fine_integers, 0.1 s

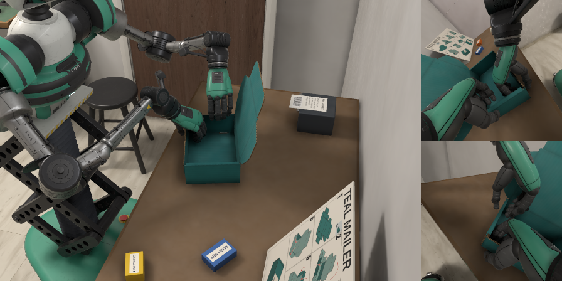R 427 94 22, -20 23 -95, 89 45 -8, 22, tips 15 29 124, 21 65 126, 4 65 125, -12 64 121, -27 68 109. L 496 139 79, 0 0 -100, -35 94 0, 21, tips 15 -29 124, 21 -65 125, 4 -64 125, -13 -64 122, -27 -67 109. Base. Camera 870 -900 861, -27 73 -63, 94 33 -2
42693,9358,2243,-15092,-24104,-1243,2164,1488,2869,12422,2055,6523,12553,386,6544,12546,-1227,6392,12093,-2699,6845,10924,49559,13857,7898,-5592,30909,30,2060,1528,-2904,12435,2140,-6513,12501,352,-6414,12525,-1296,-6388,12183,-2720,-6699,10891,0,0,0

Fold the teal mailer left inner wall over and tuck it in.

42493,9381,1105,-14997,-23878,-1067,2481,1494,2862,12424,2298,6915,12644,331,6740,12675,-1526,7735,12491,-2705,6828,10923,49415,14340,9630,-5607,31016,433,1387,1528,-3289,12434,2140,-6116,12502,352,-6091,12527,-1297,-6067,12184,-2720,-6366,10918,-3,0,-4
